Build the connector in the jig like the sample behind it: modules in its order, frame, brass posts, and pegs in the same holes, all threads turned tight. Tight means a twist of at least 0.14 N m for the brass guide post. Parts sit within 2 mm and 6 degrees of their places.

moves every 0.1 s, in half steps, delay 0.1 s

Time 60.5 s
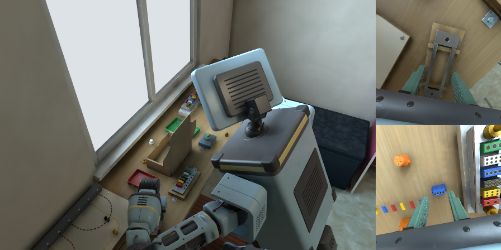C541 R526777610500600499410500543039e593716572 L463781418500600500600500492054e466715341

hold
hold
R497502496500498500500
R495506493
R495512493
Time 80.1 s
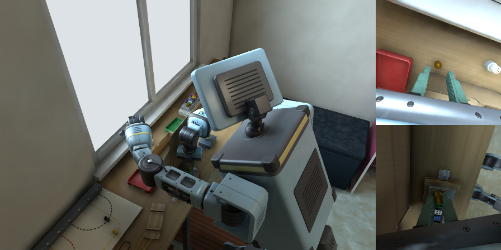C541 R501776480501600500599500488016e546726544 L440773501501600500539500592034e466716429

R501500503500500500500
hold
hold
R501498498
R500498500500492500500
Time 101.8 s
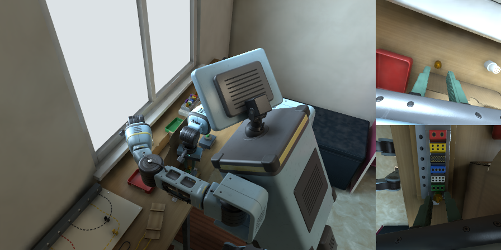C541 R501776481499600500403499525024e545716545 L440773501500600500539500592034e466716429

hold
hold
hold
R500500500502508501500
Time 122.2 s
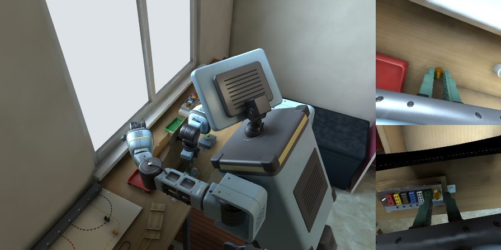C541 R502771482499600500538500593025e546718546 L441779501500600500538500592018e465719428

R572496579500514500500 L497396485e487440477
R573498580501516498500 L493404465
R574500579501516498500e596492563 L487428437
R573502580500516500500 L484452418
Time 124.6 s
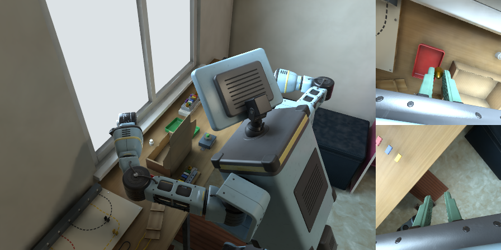C541 R596769585500600500588500547025e665707550 L437752480501600500538500592018e456705406

R574500579502514501500
R574500579500514500500e500502500
R573500580501516498500e495508506
R571500577501516498500e490508511
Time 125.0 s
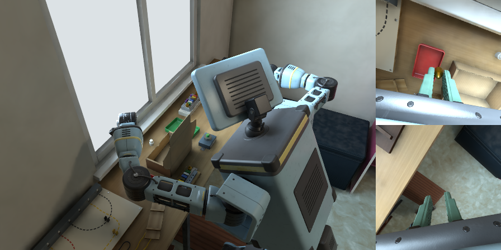C541 R612769603499600500593500537025e667706548 L437752480501600500538500592018e456705406

R558500566501512498500
R547502553500510500500
R534500538502508501500
R523500525503506499500
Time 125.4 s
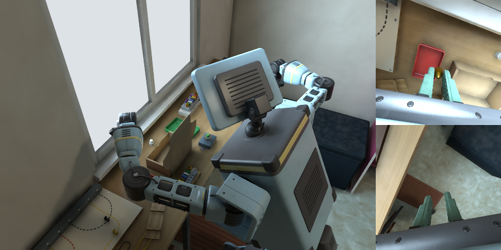C541 R626769617500600500596500527025e664707551 L437752480501600500538500592018e456705406

R511500513
hold
hold
R500500500
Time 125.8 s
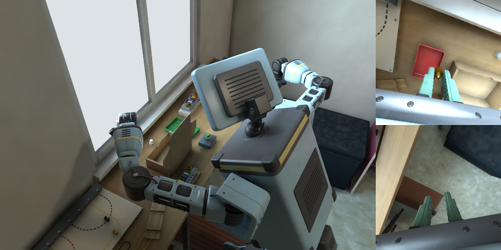C541 R629769621500600501597500525025e663707551 L437752480501600500538500592018e456705406

hold
B499498503
B497494508
B496490514
B494486519
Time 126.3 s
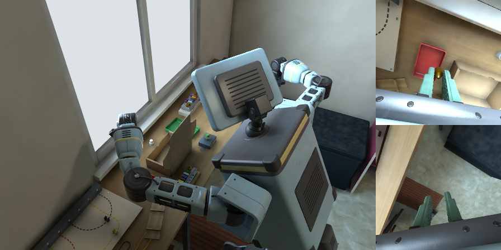C541 R627769622500600501597499526025e663707553 L438752478501600500537500593018e457705405

B492483524
B490480530
B489476535
B488473539
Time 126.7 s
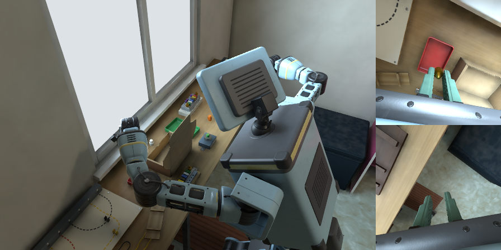C541 R619769630500600501594499534025e661707562 L442752471501600500530500596018e466705400

B487470542
B486467546
B486465549
B485464551
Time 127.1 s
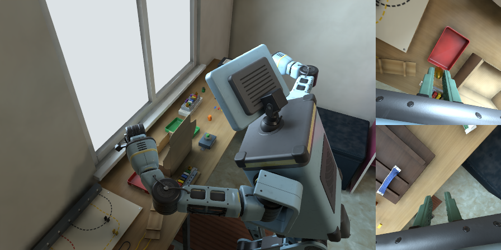C541 R604769640500600501589499546025e655707578 L449752460501600500517500599018e482705393

B484463553
B484461555
B484460556
B483461556
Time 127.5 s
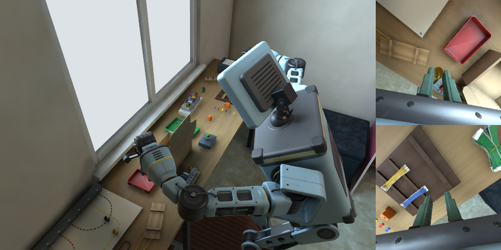C541 R584769651500600501580500560025e644707597 L460752447500600500500500600018e503705386

B483461555
B484462554
B485463553
B485464551
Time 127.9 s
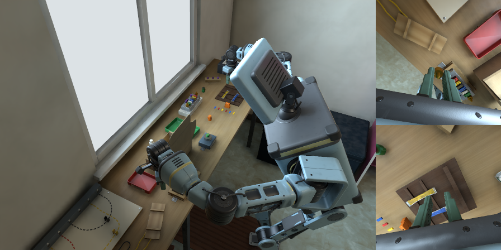C541 R562769658500600501569500572025e630707615 L474751436500600500484500599018e526705383

B486466548
B487469544
B487472541
B488474537
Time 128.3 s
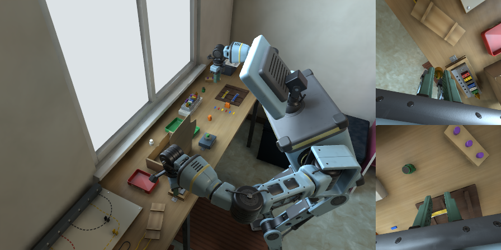C541 R542769661500600501558500581025e615707629 L487751429500600500470500595018e547705384

B490477532
B492481527
B493485523
B494488517
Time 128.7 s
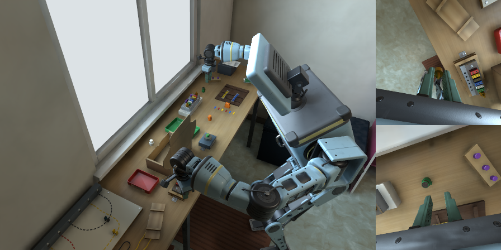C541 R529770661500600501550500586025e604707637 L496751426500600500461500592018e561705387

B496492511
B498496506
hold
hold
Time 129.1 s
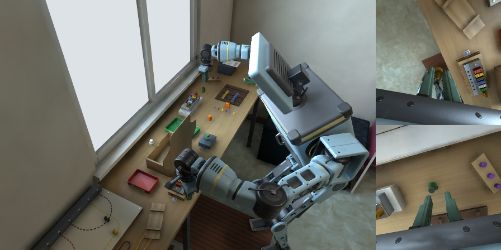C541 R525770661500600501548500588025e600707639 L499751425500600500458500591018e566705388

hold
hold
R500500504 L499500502
R504500518 L497504510500494500500
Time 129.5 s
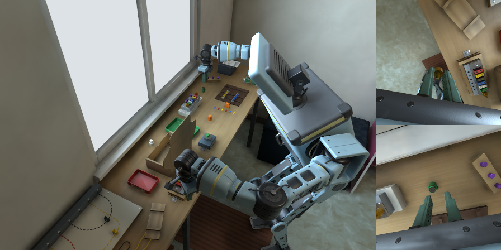C541 R525769661499600501548500588025e600707639 L499752424500600500458500591018e566705388

R509500539 L494508517500486500500
R515502559500498500500 L490512529500478500500
R516502574 L485514537500472500500
R517500581 L484516544500468500500
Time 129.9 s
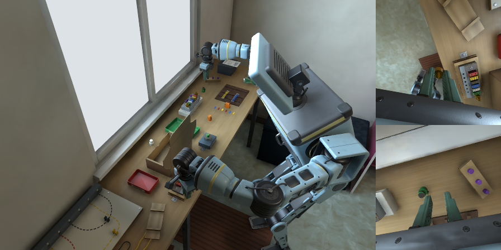C541 R527769671499600501547500588025e599707639 L497754429501600501447500585018e564706390

R518502583 L484516544500466500500
R517516576500498500500 L484518544499466502500
R514532561 L483518543499466502500
R509542540 L483518543500466500500
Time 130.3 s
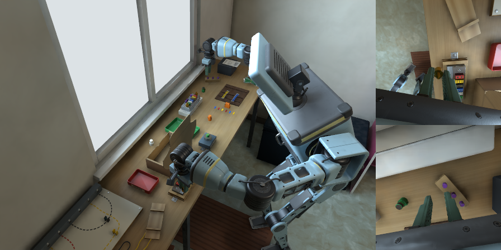C541 R531772688499600500546500589025e591708638 L494757439500600500428500569018e560708398

R503542520 L484518544500468500500
R501526507 L484518544500468500500e482502545
L484518544500468500500
L485522537499472502500
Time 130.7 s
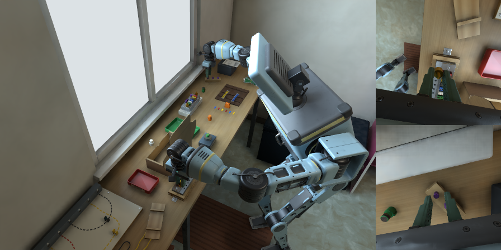C541 R532779692499600500546500589025e585710637 L490761448501600501413500549018e556710407

L484530530499480502500
L485540521
L486544513500498500500
L491530504
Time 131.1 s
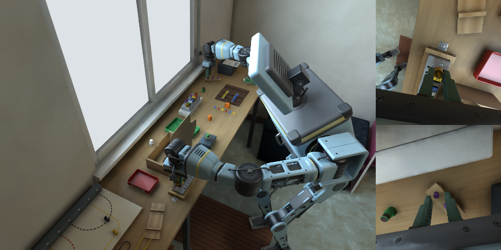C541 R532779692499600500546500589025e585710637 L487769454500600500407500538018e554713416

hold
hold
hold
R500502500 L497502501
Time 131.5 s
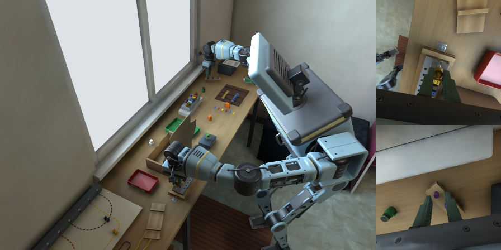C541 R532779692499600500546500589025e585710637 L486771454500600500407500538018e554715418

L496504500
L497506501
L500510500
L500510500
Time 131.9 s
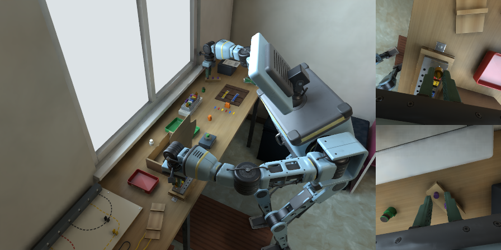C541 R532779692499600500546500589025e585710637 L485772454500600500407500538018e554715419

L500508500
L500506500
L500508500
L500508500
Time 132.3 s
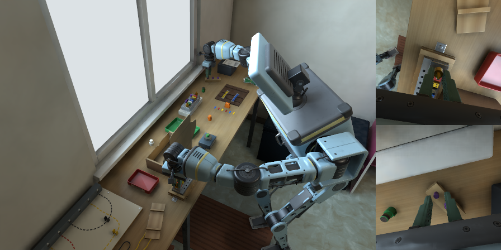C541 R532779692499600500546500589025e585710637 L485774454500600500407500538018e554716419

L500512500
hold
R498500499
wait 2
L500496500
L500484500
L500482500
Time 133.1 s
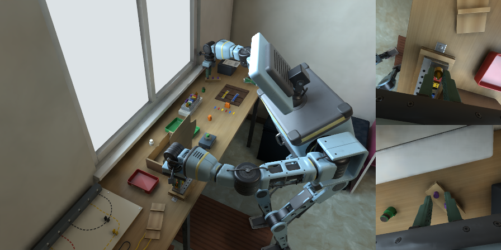C541 R532779692499600500546500589025e585710637 L485773454500600500407500538018e554716419

hold
L500498500
hold
hold
L499506497
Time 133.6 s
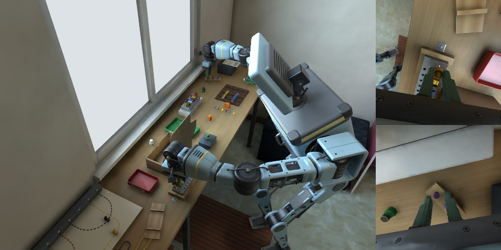C541 R532779692499600500546500589025e585710637 L485771454500600500407500538018e554715418

L499510497
hold
L500502500
hold
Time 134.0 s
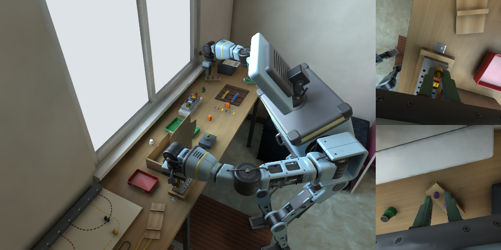C541 R532779692499600500546500589025e585710637 L485773454500600500407500538018e554716419

hold
L500502500
L500504500
L500504500
L500504500
L500506500
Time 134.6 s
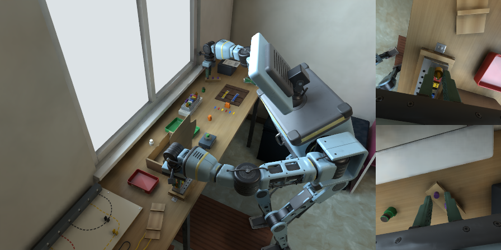C541 R532779692499600500546500589025e585710637 L485773454500600500407500538018e554716419

L500508500
L500508500
L500508500
hold
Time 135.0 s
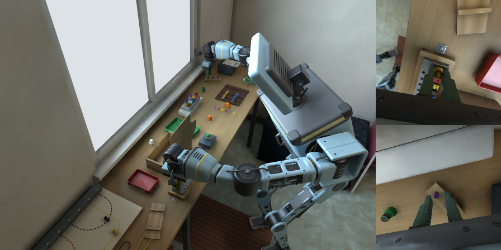C541 R532779692499600500546500589025e585710637 L485775454500600500407500538018e554717419

hold
L499504502500546500500e499494502
L499504502501592498500
L500504500501610498500
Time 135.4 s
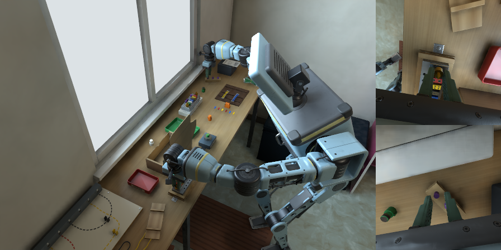C541 R532779692499600500546500589025e585710637 L485775454500600500418500558018e554716419

L500504500503612499500
L500504500503614499500e500498500
L500504500502614501500
L500502500502614501500
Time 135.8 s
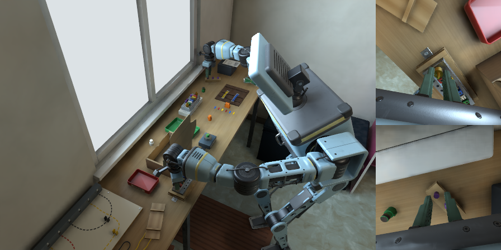C541 R532779692499600500546500589025e585710637 L485775454501600500488500599018e554716419

L500502500501612498500
L500502500501612498500e501496503
L500502500503612499500
L500502500503612499500
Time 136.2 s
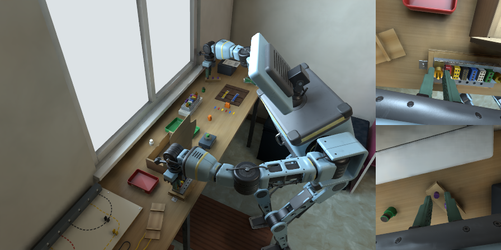C541 R532779692499600500546500589025e585710637 L485775454500600499566500575018e554716420

L500502500503612499500
L500502500502612501500e500496496
L500502500500612500500
L500502500500612500500
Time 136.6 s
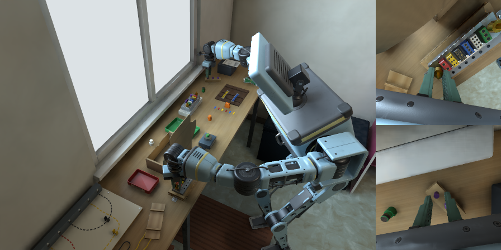C541 R532779692499600500546500589025e585710637 L485775454500600500600500502018e554716419

L498502499501612498500
L498502499501612498500e503496499
L498502499502612501500
L498502499502612501500
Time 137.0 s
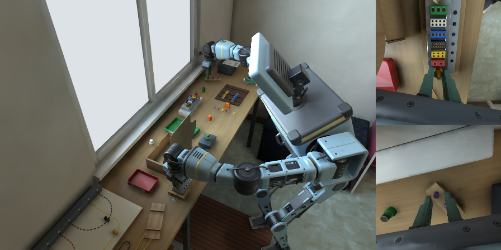C541 R532779692499600500546500589025e585710637 L485775454500600499568500427018e554716419

L498502499502610501500
L498502499502610501500e499496497
L498500499502604501500
L497500501500566500500
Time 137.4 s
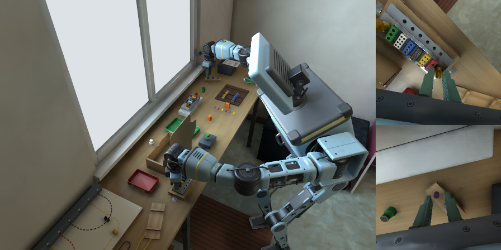C541 R532779692499600500546500589025e585710637 L485775454499600500493500400018e554715418

L497500501500524500510
L499500502502504501507
L500502500
hold
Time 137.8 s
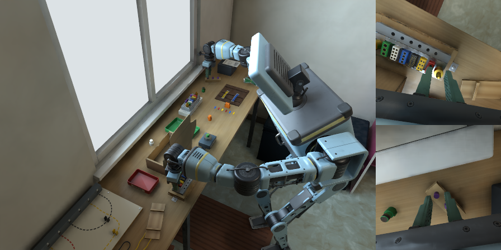C541 R532779692499600500546500589025e585710637 L485775454499600500473500404025e554715418

hold
L500502500
L500506500
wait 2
L500502500
L500498500498492499500
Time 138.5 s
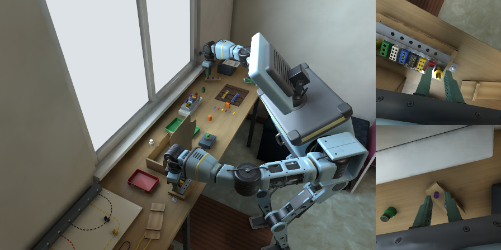C541 R532779692499600500546500589025e585710637 L485775454499600500473500404025e554716418

L500498500498454499500
L500498500500412500500
L500500500500392500500e500496500
L500500500498388499500
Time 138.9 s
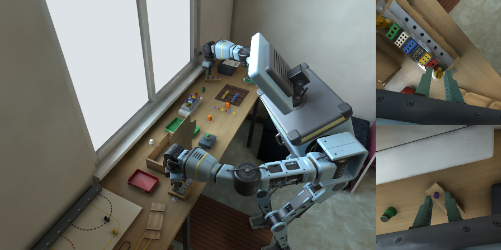C541 R532779692499600500546500589025e585710637 L485775454500600500517500401025e554716418

L499498502497388501500
L500500500499390502500
L500500500499390502500e497498501
L500500500498388499500
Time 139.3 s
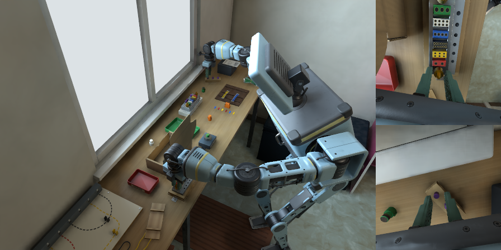C541 R532779692499600500546500589025e585710637 L485775454499600500584500446025e554716419

L500498500500388500500
L500500500500388500500
L501500498498388499500e502498501
L502500501498388499500
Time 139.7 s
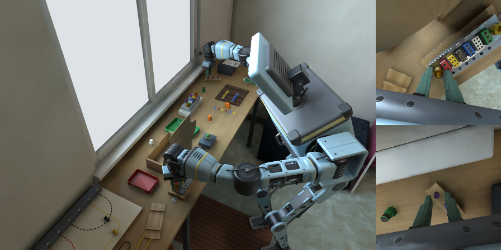C541 R532779692499600500546500589025e585710637 L485775454500600500596500527025e554716419

L500500500500388500500
L500502500500388500500e500500500
L500500500498388499500
L499498502497390501500
